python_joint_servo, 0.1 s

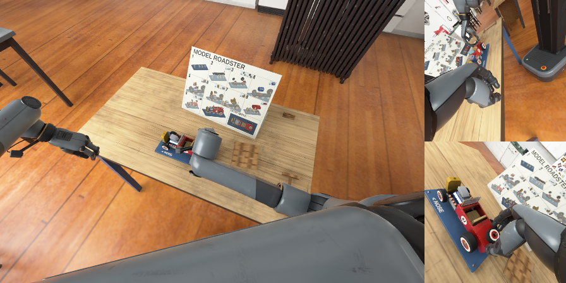R joints 10 21 -50 103 -13 -77 67, 495 -64 92, -1 0 -100, 98 -18 -1, 44, tips 16 16 124, 26 77 125, 6 77 125, -13 40 66. L joints 44 55 -50 54 112 -82 -105, 548 388 104, -1 1 -100, 17 98 0, 11, tips 17 -41 123, 25 -68 125, 6 -68 125, -14 -43 56. Torso joints 795. Base. Head -13 58. Camera 118 -15 736, 52 -12 -85, -22 -98 0
right.servo_j([0.170, 0.360, -0.874, 1.795, -0.222, -1.350, 1.177])
right.gripper.move(0.044)
right.move_thumb(0.016, 0.016, 0.124)
right.move_index(0.026, 0.077, 0.125)
right.move_middle(0.006, 0.077, 0.125)
right.move_ring(-0.013, 0.040, 0.066)
left.servo_j([0.767, 0.963, -0.879, 0.934, 1.959, -1.425, -1.841])
left.gripper.move(0.011)
left.move_thumb(0.017, -0.041, 0.123)
left.move_index(0.025, -0.068, 0.125)
left.move_middle(0.006, -0.068, 0.125)
left.move_ring(-0.014, -0.043, 0.056)
torso.move(0.795)
base.move(0.000, 0.000, 0.000)
head.move(-0.219, 1.007)

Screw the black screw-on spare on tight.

right.servo_j([0.167, 0.376, -0.874, 1.806, -0.206, -1.326, 1.156])
right.move_thumb(0.017, 0.016, 0.124)
right.move_ring(-0.013, 0.040, 0.067)
left.move_index(0.026, -0.067, 0.125)
left.move_ring(-0.013, -0.042, 0.056)
head.move(-0.216, 1.006)
